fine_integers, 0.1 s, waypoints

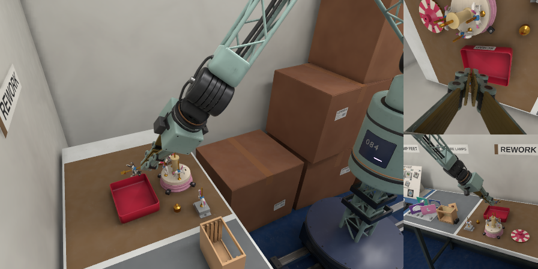R 1017 -150 149, 39 -44 -81, 24 90 -38, 2. Camera 1135 501 668, -35 -76 -54, -91 42 0
101748,-15031,14910,2029,26172,-5954,215

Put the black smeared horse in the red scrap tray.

106632,-13962,7910,11955,22326,-3552,0
